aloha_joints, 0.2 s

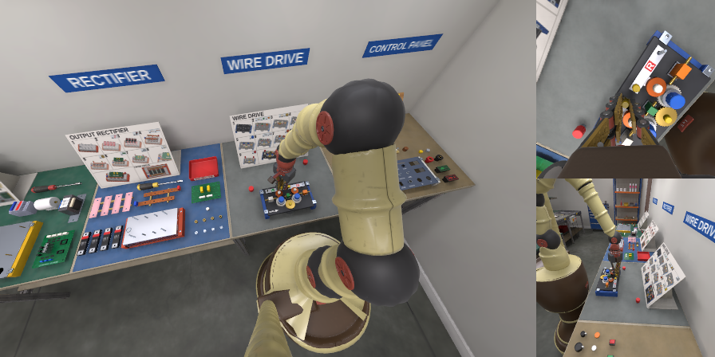R joints -1 -1 42 111 0 28 57, 437 10 929, 0 0 -100, -82 -57 0, 13. Torso joints 254. Base. Camera 37 176 1730, 50 -12 -86, -23 -97 0
[-0.022, -0.018, 0.732, 1.932, 0.004, 0.497, 0.988, 0.10, 0.254, 0.000, 0.000, 0.000]

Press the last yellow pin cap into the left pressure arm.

[-0.020, -0.023, 0.731, 1.936, 0.006, 0.495, 0.985, 0.05, 0.254, 0.000, 0.000, 0.000]
